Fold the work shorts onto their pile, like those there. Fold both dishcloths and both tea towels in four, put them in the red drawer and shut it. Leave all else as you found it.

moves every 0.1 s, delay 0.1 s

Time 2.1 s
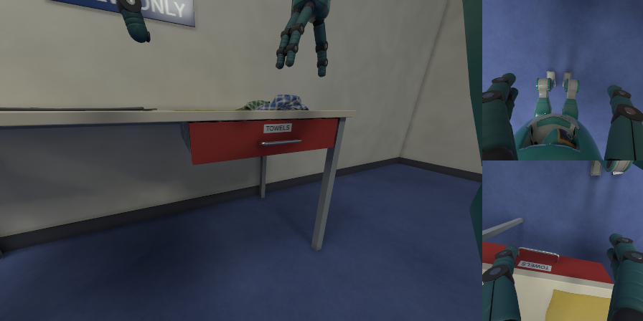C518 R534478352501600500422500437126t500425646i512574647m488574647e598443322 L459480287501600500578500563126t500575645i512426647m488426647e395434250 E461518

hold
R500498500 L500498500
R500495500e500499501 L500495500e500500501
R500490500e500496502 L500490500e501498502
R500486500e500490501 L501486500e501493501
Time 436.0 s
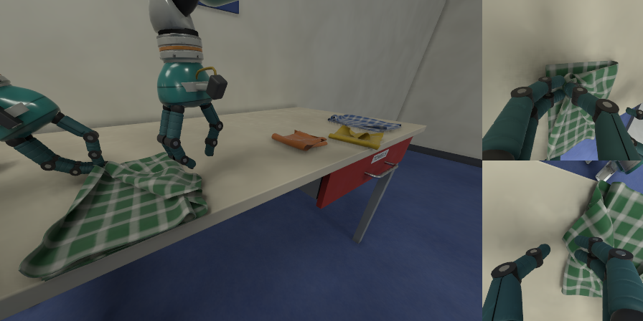C526 R479534322505600505435507425034t500474646i512525647m488525647e547461303 L425536322541588525575452546000t500511646i512495647m488497647e364455249 E500526

R500517501501502500500
R501510501
R501505500
hold
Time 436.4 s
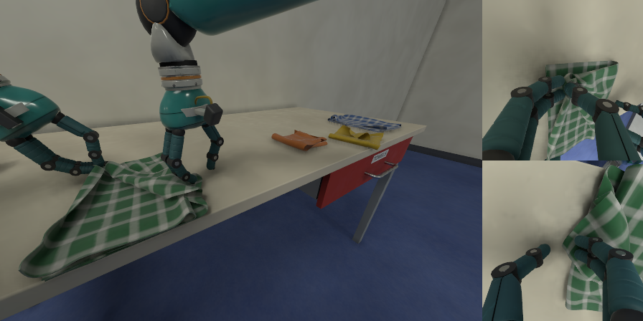C526 R479540322505600506433508426034t500474646i512525647m488525647e546464303 L425536322541588525575452546000t500511646i512495647m488497647e364455249 E500526

hold
R501501502m500501500
R501501505 L501500500
R502501509 L502500501
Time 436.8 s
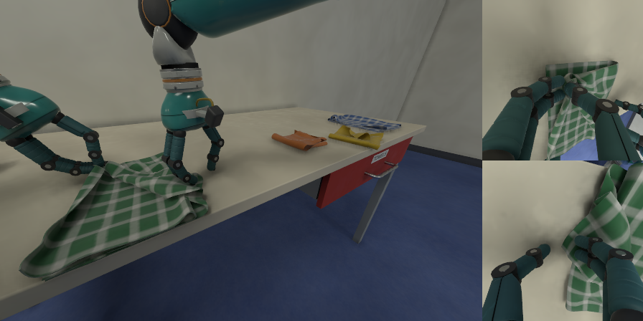C526 R479540323505600506433508426035t500474646i512525647m488525647e547464303 L425536322541588526575452546000t500511646i512495647m488497647e364455249 E500526

R503501512i500501500 L502500501
R504501513 L502500501
R503500513 L502500501
R503500513m500499500 L503500501
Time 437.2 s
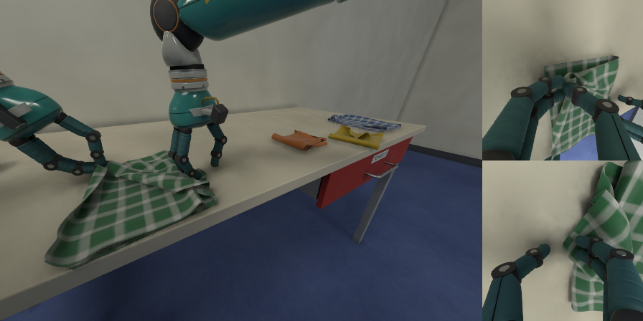C526 R480540328505600506433508426035t500474646i512525647m488526647e547465303 L426536322541588525575452546000t500511646i512495647m488497647e364456249 E500526

R503501512
R502501509 L502500501
R501501506
R501501504m500498500
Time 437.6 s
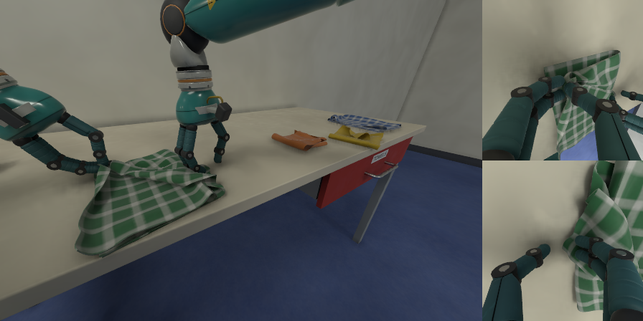C526 R481540332505600506433508426035t500474646i512525647m488526646e546465303 L427536322541588525575452546000t500511646i512495647m488497647e364456250 E500526

Ri500499500 L500500500
hold
hold
R500493500
R500487500
